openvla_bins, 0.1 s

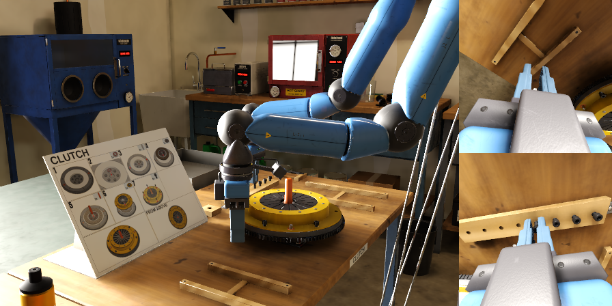R 79 88 1691, 1 97 23, 54 -20 82, 11. L 17 168 1027, 1 97 23, 3 -23 97, 17. Base. Camera 1343, -1 -97 -23

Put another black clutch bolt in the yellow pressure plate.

126 117 117 128 128 128 0 128 128 128 128 128 128 46 128 128 128
